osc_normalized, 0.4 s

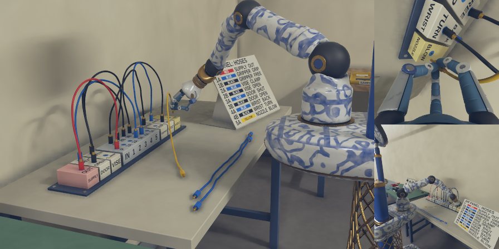R 653 -400 105, 71 -8 -70, 70 -8 71, 2, tips 0 -4 141, 11 1 145, -11 3 144. Base. Camera 110 1279 530, 27 -92 -27, -96 -27 -3

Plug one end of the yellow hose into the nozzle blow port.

[0.077, -0.010, -0.024, 0.007, -0.001, -0.001, 0.87, 0.000, 0.000, 0.000, 0.000, 0.000, 0.000, 0.000, 0.000, 0.000, 0.000, 0.000, 0.000]
